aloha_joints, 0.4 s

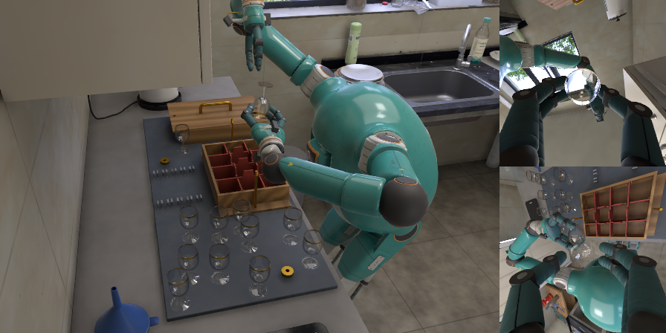R joints 143 64 -52 95 -47 95 -1, 355 -37 372, 4 51 -86, -6 -86 -51, 48, tips 0 -33 145, 12 32 147, -12 32 147. L joints 128 96 -100 132 39 41 -50, 362 50 271, -9 -99 13, 92 -4 38, 39, tips 0 28 145, 12 -28 147, -12 -28 147. Torso joints 400. Base. Camera 658 1084 828, -21 -80 -57, -97 24 2
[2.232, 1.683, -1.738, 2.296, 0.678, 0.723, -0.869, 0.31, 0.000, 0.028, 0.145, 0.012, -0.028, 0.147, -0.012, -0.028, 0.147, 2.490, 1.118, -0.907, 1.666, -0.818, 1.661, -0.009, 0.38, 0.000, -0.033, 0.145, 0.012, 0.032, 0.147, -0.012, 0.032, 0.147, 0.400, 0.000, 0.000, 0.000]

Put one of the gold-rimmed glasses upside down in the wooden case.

[2.154, 1.578, -1.730, 2.327, 0.955, 0.731, -0.827, 0.19, 0.000, 0.018, 0.143, 0.012, -0.019, 0.145, -0.012, -0.019, 0.145, 2.488, 1.119, -0.907, 1.668, -0.818, 1.659, -0.010, 0.38, 0.000, -0.033, 0.145, 0.012, 0.032, 0.146, -0.012, 0.032, 0.147, 0.400, 0.000, 0.000, 0.000]
